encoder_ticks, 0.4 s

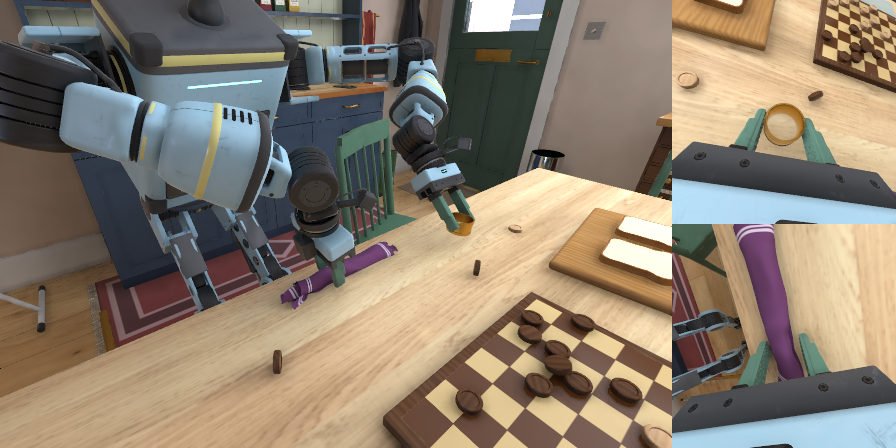R joints 125 19 -115 87 -69 56 -23, 518 -34 21, -11 27 -96, 98 -13 -15, 42. L joints 128 49 -121 110 -146 45 -91, 621 240 58, 71 -11 -70, -8 -99 7, 50. Torso joints 360. Base. Camera 882 -373 388, -63 61 -48, 70 71 -1
3475,2267,738,3036,1268,2687,1781,42,3503,2608,671,3294,385,2561,1014,50,360,0,0,2048

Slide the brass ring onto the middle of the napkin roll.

3490,2309,699,3141,1134,2545,1875,45,3524,2612,698,3239,717,2529,1006,40,363,0,0,2048
